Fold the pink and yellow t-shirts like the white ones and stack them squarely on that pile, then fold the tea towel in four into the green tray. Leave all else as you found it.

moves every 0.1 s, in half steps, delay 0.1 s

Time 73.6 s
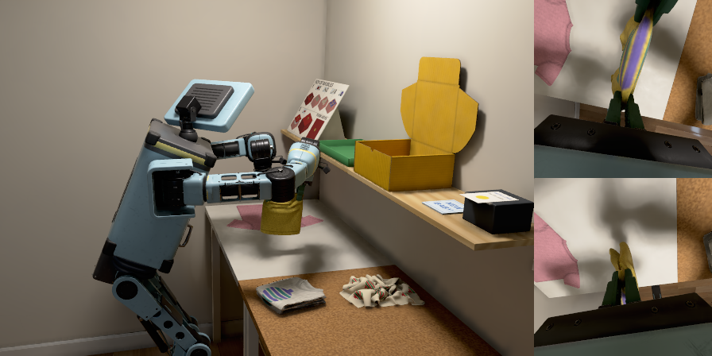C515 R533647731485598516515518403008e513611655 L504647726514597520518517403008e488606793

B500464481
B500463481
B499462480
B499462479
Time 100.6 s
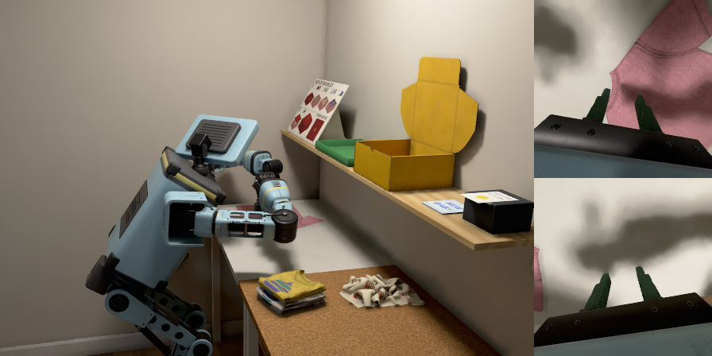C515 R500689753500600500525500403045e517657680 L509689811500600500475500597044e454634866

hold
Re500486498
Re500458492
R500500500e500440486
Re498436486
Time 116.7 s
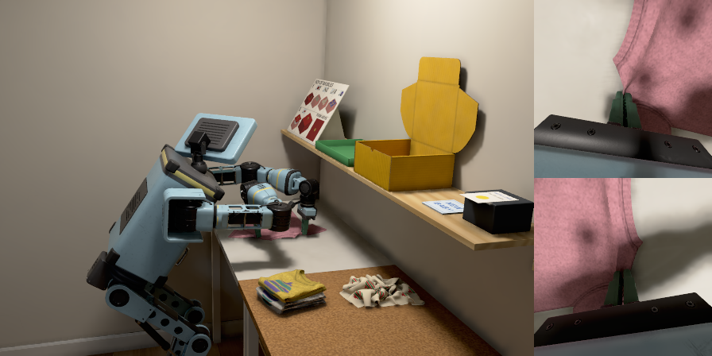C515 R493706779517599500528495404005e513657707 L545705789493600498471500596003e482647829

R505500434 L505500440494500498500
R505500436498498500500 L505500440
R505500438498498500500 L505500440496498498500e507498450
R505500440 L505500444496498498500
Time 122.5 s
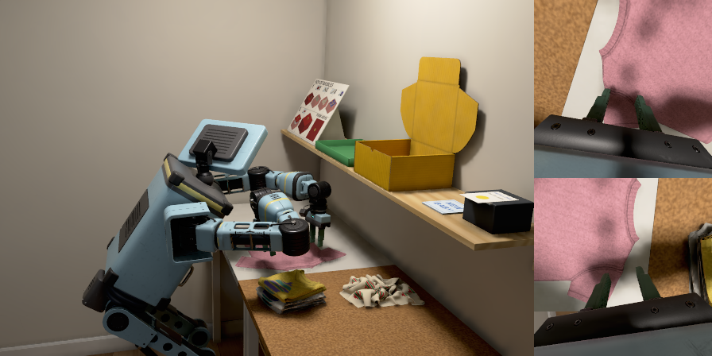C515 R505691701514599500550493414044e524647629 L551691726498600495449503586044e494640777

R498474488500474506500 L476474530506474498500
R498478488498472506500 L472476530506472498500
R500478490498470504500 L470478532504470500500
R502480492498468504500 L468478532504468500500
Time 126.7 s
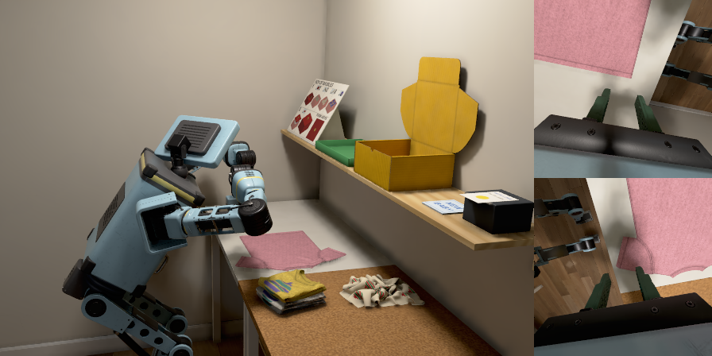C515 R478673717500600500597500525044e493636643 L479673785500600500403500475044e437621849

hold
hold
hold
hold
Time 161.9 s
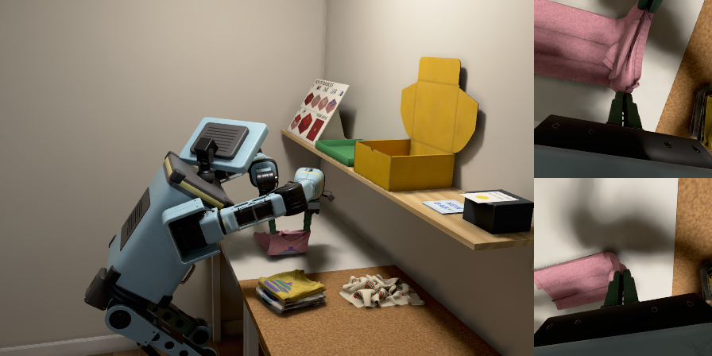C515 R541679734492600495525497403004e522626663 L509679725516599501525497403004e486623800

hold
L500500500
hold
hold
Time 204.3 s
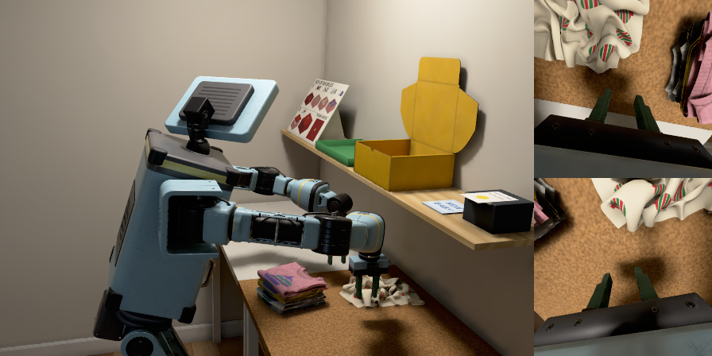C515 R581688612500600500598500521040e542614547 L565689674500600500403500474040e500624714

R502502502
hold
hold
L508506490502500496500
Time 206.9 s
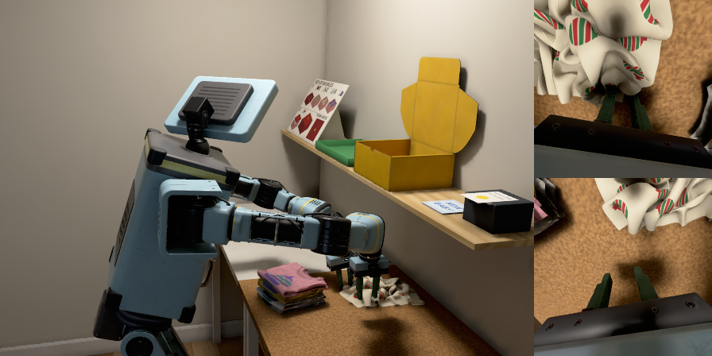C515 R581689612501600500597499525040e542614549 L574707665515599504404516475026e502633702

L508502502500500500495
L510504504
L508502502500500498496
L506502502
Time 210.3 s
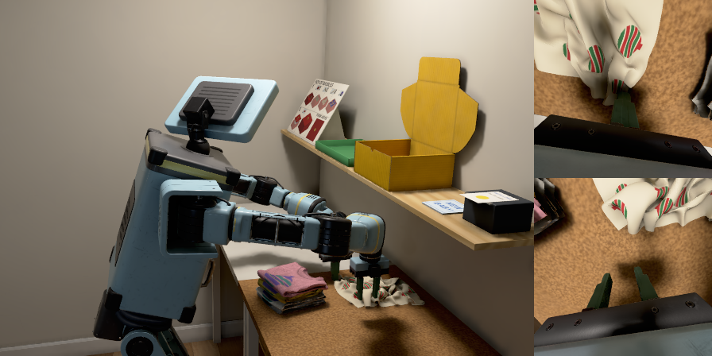C515 R581689612500600500597500525040e542614549 L565706679503600501403503475000e497633713

L498474500
L500476500500500502537
L500478502
L500480504500500500522
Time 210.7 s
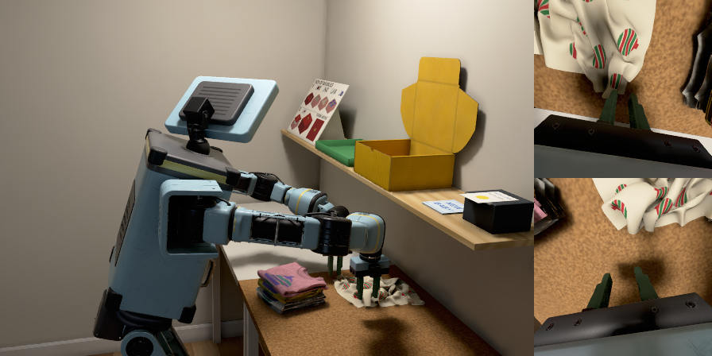C515 R581689612501600500597499525040e542614549 L565701679500600500403500475028e498630714

L502484502
L502488502
hold
hold
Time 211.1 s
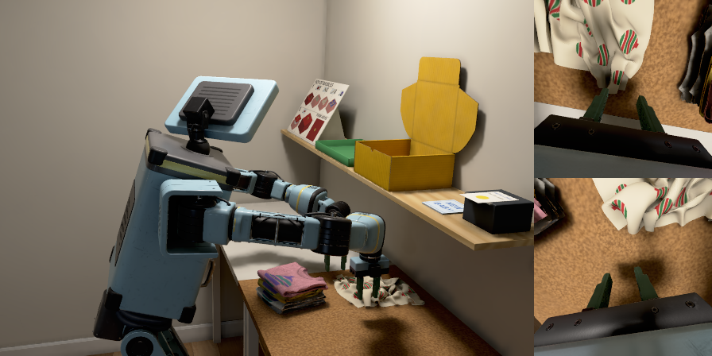C515 R581689612501600500597499525040e542614549 L565697679500600500403500475050e498628715

hold
L498504496500500498480
L494508492500500498470
L494514492500500498500
L496516492502500496476
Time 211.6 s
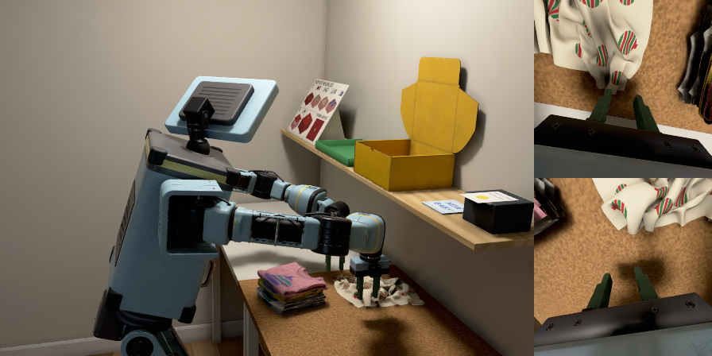C515 R581689612501600500597500525040e542614549 L564698679501600500403501475031e498628716

L496518494502500494500
L498520496500500496494
L502524498500500498500
L506526500
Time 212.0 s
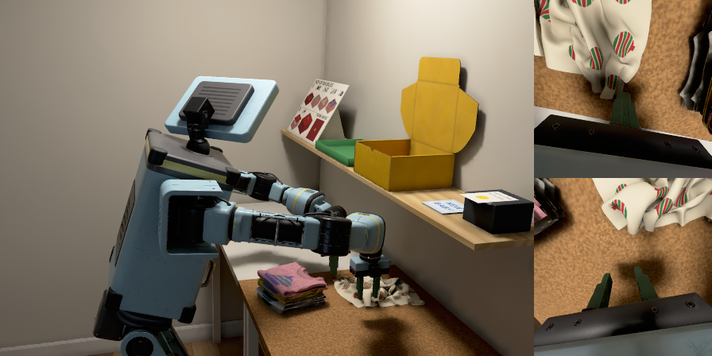C515 R581689612501600500597500525040e542614549 L564701677504600501403504475000e497630716

L508524502
L508520502500500498500
L508514502
L506510502500500500513
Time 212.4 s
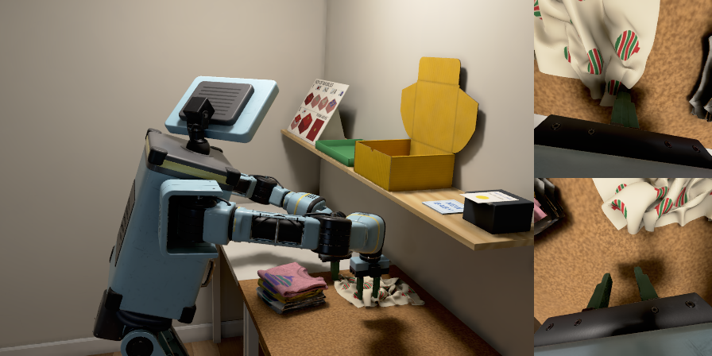C515 R581689612501600500597500525040e542614549 L565706678505600501403505475000e497633714

L508506504
L512502504500500500520
L512502502
L508502502500500500507
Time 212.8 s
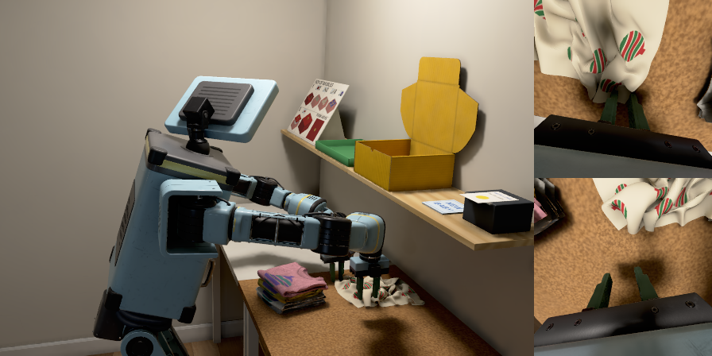C515 R581689612501600500597499525040e542614549 L567707678505600501403505475020e498633712

L508502504
L508502502500500500503
L508502502
hold
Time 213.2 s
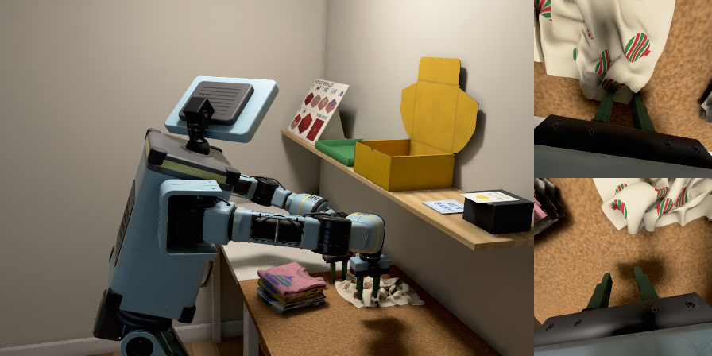C515 R581689612501600500597500525040e542614549 L569707679505600501403505475030e499633710

hold
hold
L502504502500500502500
L502504500498500506500
L502504500498500508500
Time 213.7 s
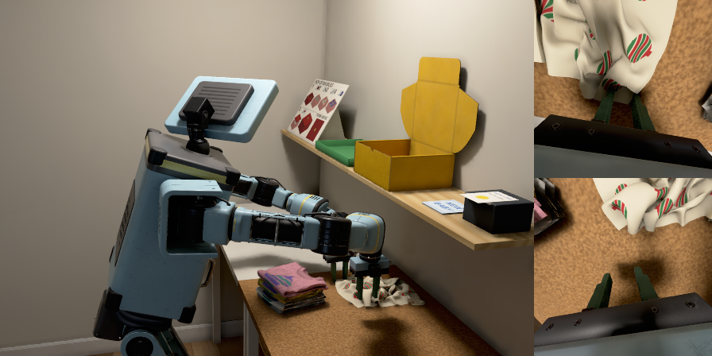C515 R581689612501600500597499525040e542614549 L569707679504600501403504475030e499633709

L502504502500500506494
hold
L504506502500500500490
L504506502
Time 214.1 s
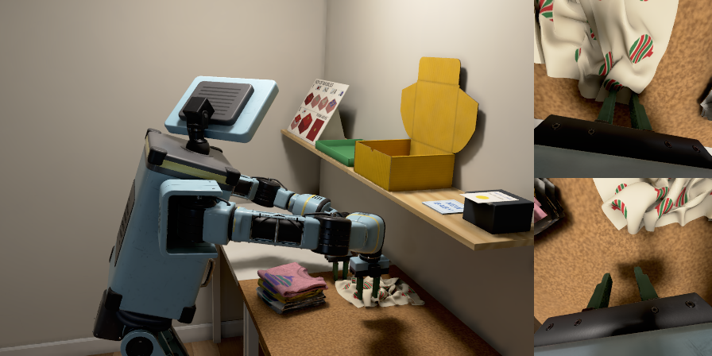C515 R581689612501600500597499525040e542614549 L570707679501600500403501475024e500633707

L504504502500500502497
L506504502
L504504502500500500497
L504506502
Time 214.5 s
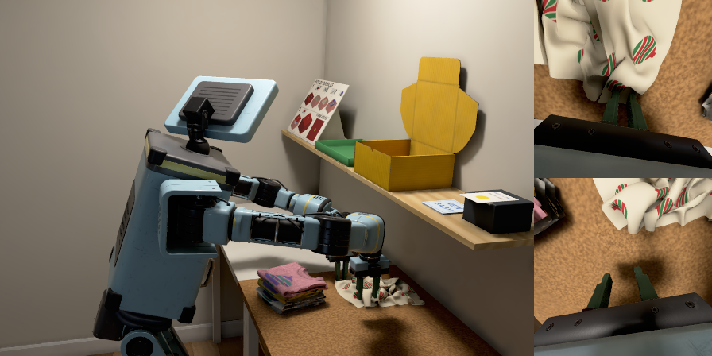C515 R581689612501600500597499525040e542614549 L571707679500600500403500475015e501633705

L504504502500500500494
L508504504500500500494
L510504504500500502495
hold
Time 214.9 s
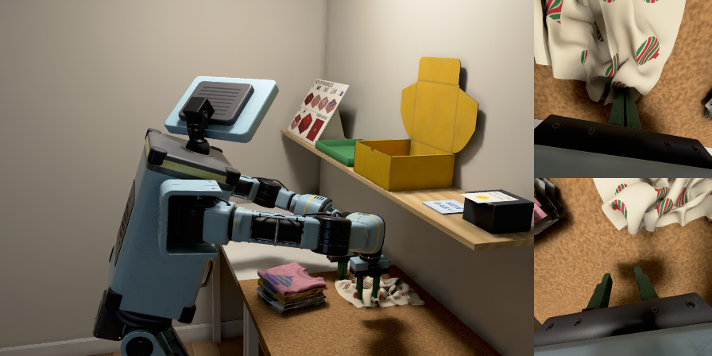C515 R581689612501600500597500525040e542614549 L572707679501600500403501475001e501633704

L502504502500500500500
hold
hold
R500502506 L502498500
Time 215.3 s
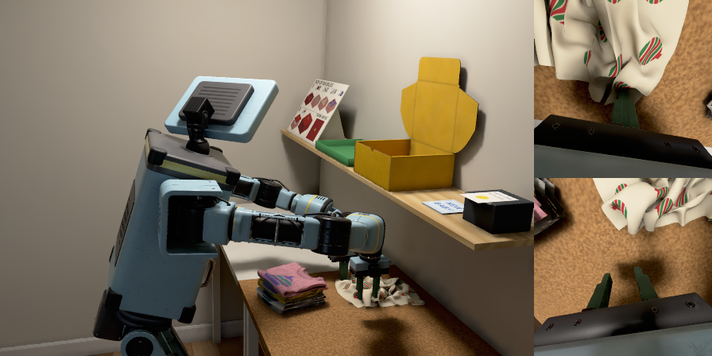C515 R581689612501600500597499525040e542614549 L573707680500600500403500475000e502633703

R498502512500500500497 L500492500
R494504516 L500486500
R492504518 L498484500
R492504520 L494490498
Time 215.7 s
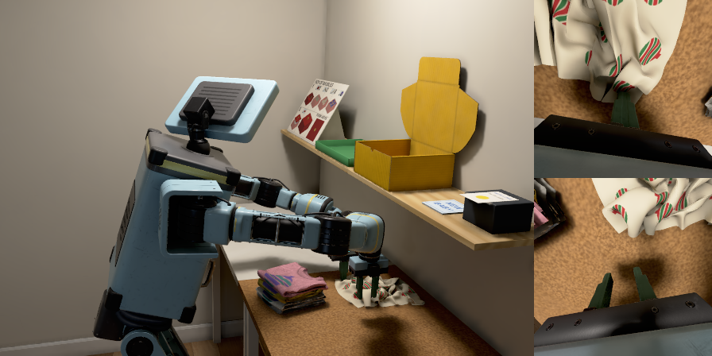C515 R581690614501600500597500525037e542614550 L573706680500600500403500475000e502633704

R494504522500500500497 L490496498
R492504522 L486500498e494494516
R490506524 L486502496
R492506522 L492502498
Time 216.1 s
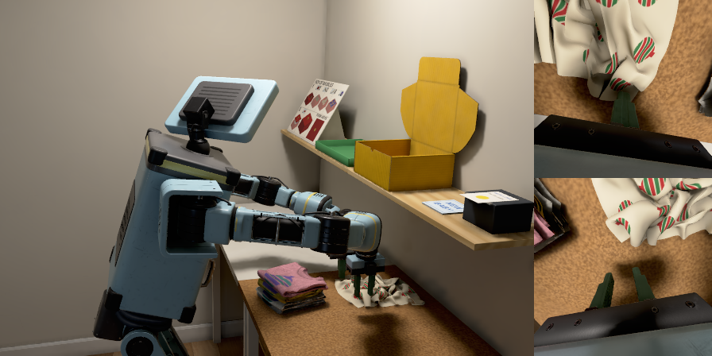C515 R579690619500600500597500525034e542615554 L571705679500600500403500475000e501632707

R492506522500500502497 L496508498
R494504520 L500510500
R492504518 L500514500
R494504516 L500514500
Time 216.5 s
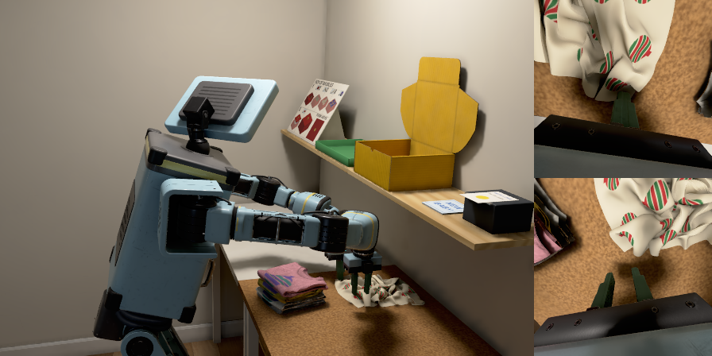C515 R578691624500600500597500525031e541616559 L570706679500600500403500475000e500632707

R496502512 L500512500
R498502508 L500506500
hold
hold
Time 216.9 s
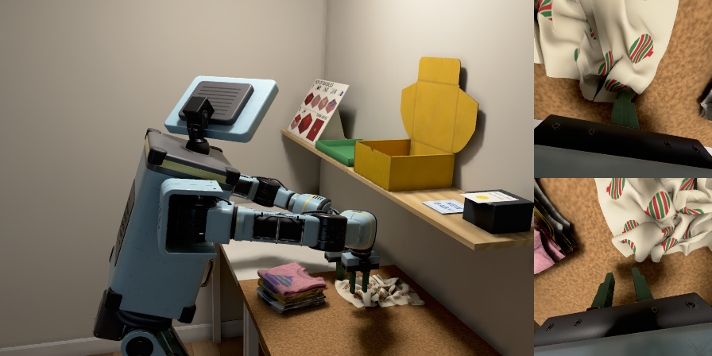C515 R577692627500600500597500525031e541617561 L570708679500600500403500475000e500633707

hold
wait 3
R502498500
hold
hold
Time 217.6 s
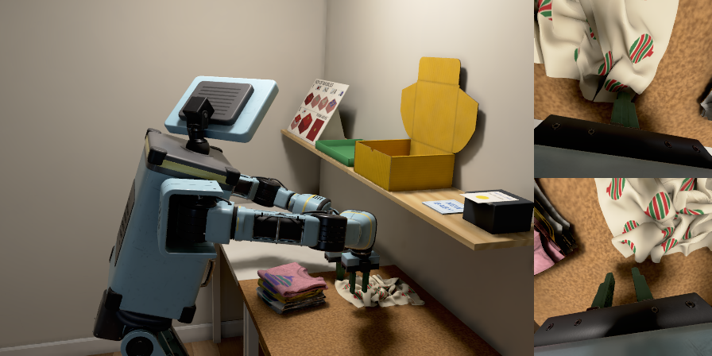C515 R577692627500600500597500525031e541617561 L570708679500600500403500475000e500633707

hold
L496504504
L492504510
L490504516
L488504518
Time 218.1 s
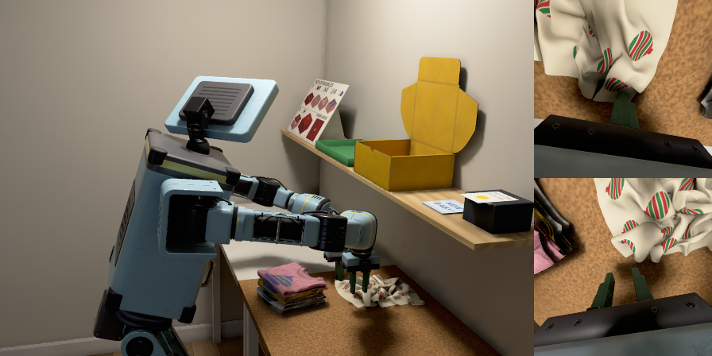C515 R577692627500600500597500525031e541617561 L569708680500600500403500475000e500633708

L484504518
L482504520
L482504520
L480504518
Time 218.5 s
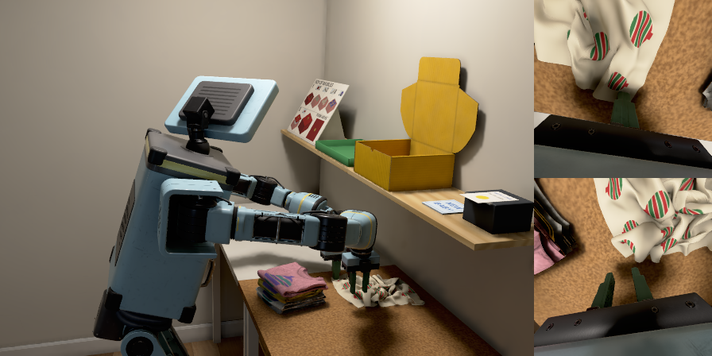C515 R577692627500600500597500525031e541617561 L566708684501600500403501475000e498633713

L478504518
L476504516
L476504516
L476504514
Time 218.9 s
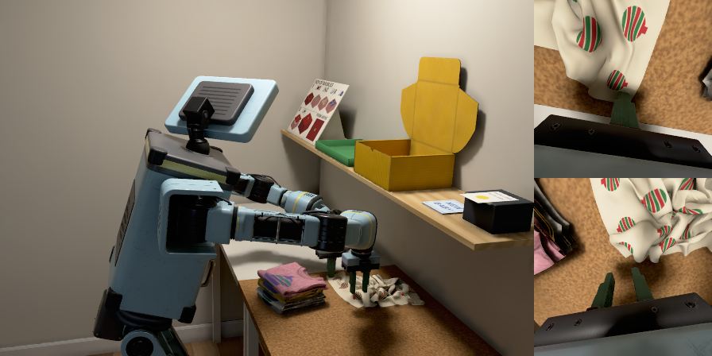C515 R577692627500600500597500525031e541617561 L562708687501600500403501475000e494633718

L474504512
L472504510
L472504508
L474504506
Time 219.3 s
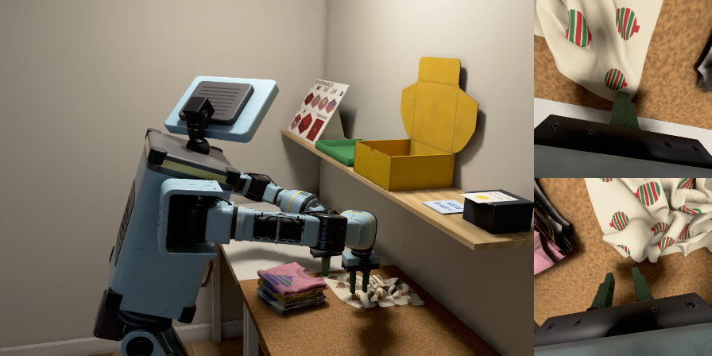C515 R577692627500600500597500525031e541617561 L557708689501600500403501475000e491633723

L474504506e486494518
L476504506
L478504504
L482504502
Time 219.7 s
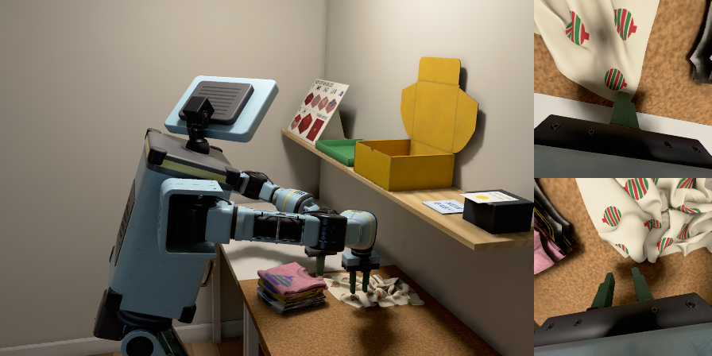C515 R577692627500600500597500525031e541617561 L552708690501600500403501475000e488632727

L488504502
hold
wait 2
L498496500
L498488500500500502510
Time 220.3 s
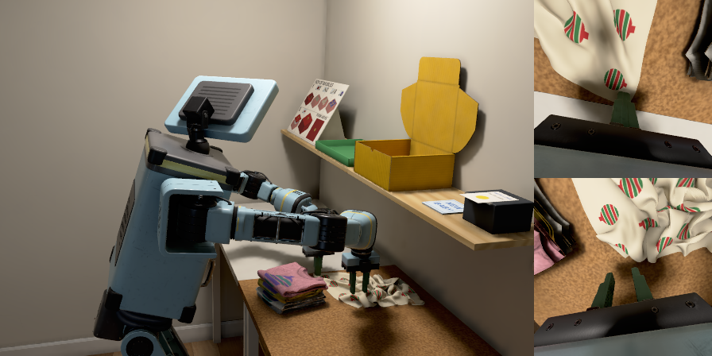C515 R577692627500600500597500525031e541617561 L551708691501600500403501475000e486632729

R500500500 L500480502500500500508
L502476502500500500522
L506476502
L510478502500500500518
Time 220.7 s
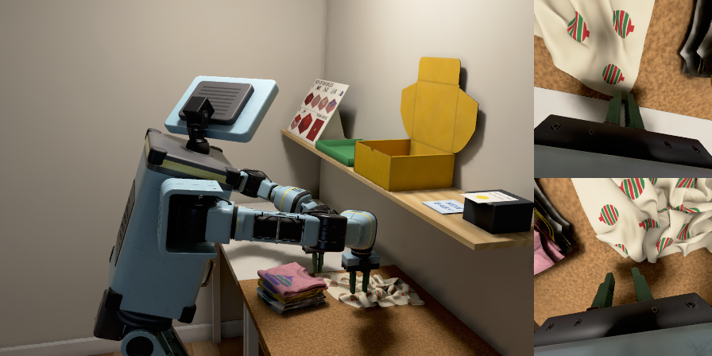C515 R577692627500600500597500525031e541617561 L550704691500600500403500475016e486631730

L512482502
L512486504
L508492502
hold
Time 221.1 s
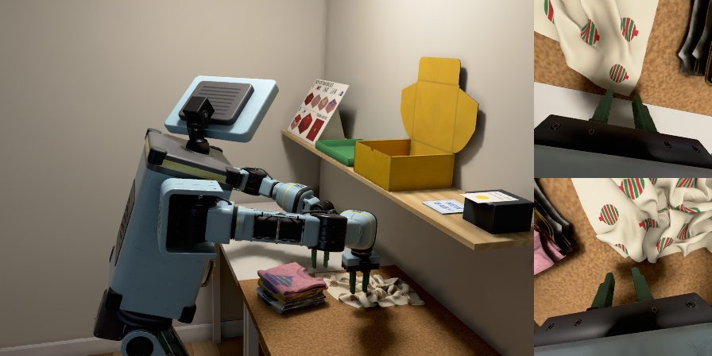C515 R577692627500600500597500525031e541617561 L553700691500600500403500475034e487629729

hold
hold
R500508498500500500489 L502502500
R502518496500500500479 L502506500
R502526494 L504508498
